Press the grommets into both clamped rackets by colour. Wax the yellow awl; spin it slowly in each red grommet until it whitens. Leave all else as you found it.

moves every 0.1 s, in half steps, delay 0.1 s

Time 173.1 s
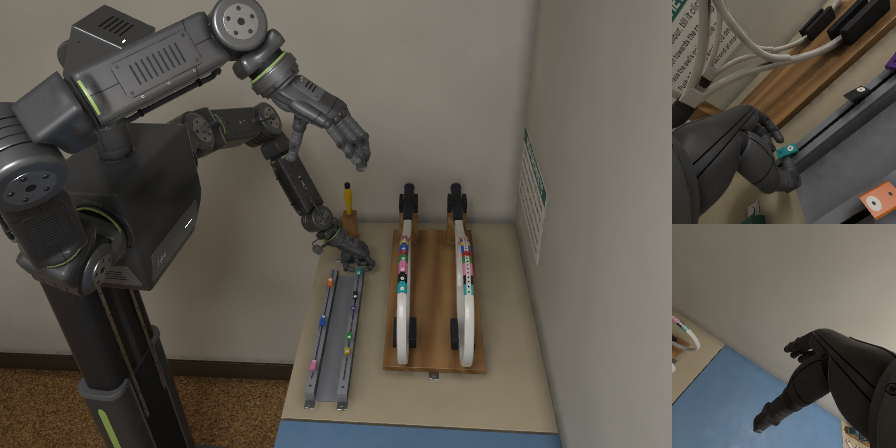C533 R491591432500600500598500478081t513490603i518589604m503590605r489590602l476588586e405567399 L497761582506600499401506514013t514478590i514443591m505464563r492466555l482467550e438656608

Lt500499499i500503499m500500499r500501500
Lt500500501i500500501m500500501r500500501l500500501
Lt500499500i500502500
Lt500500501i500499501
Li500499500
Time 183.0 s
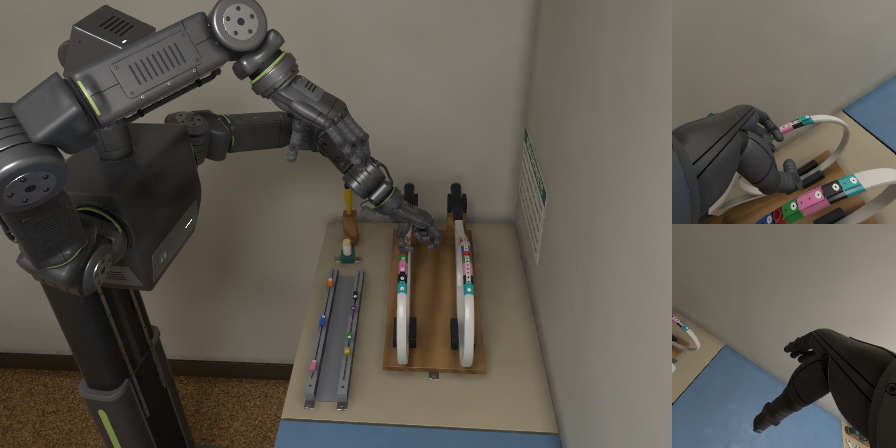C533 R490591432500600500598500478081t513490603i518589604m503590605r489590602l476588586e404567399 L528690510509598482401510509016t514480590i514440592m506463562r492466555l482467550e467649588

L390550598476502506500
L398566599480502508500
L409582597
L421594593494504504500
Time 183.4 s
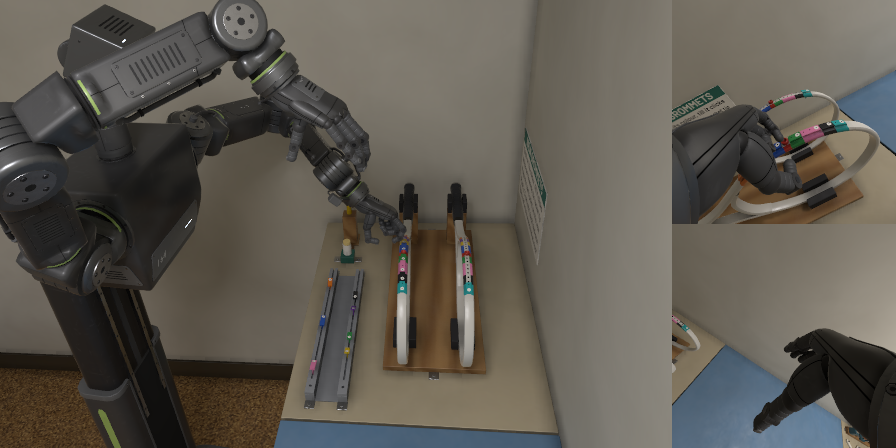C533 R490591432500600500598500478081t513490603i518589604m503590605r489590602l476588586e405567399 L511697525506595468401509509016t514480590i514440592m506463562r492466555l482467550e448644606

L432606588503504503500
L442616583508504503500
L452622578514502503500
L461628573516502502500
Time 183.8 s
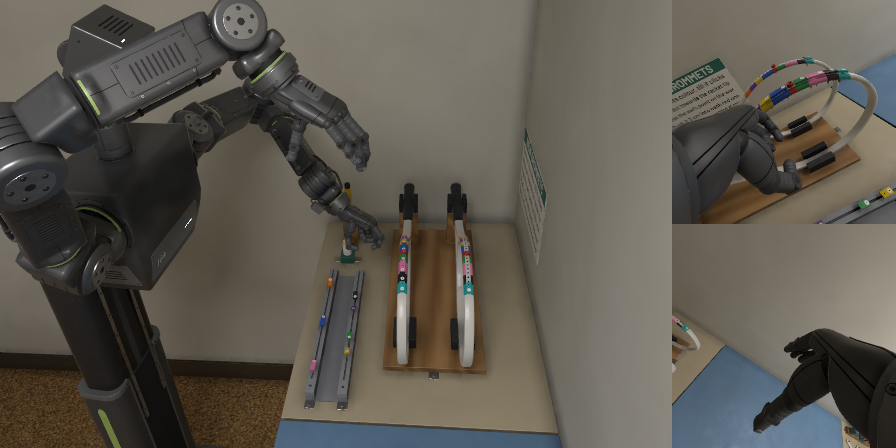C533 R491591432500600500598500478081t513490603i518589604m503590605r489590602l476588586e405567399 L500712539504594467401508510016t514480590i514440592m506463562r492466555l482467550e437641612

L467632567519502501500
L472636558520502499500
L480638550517502500500
L484636543515500499500e516570474
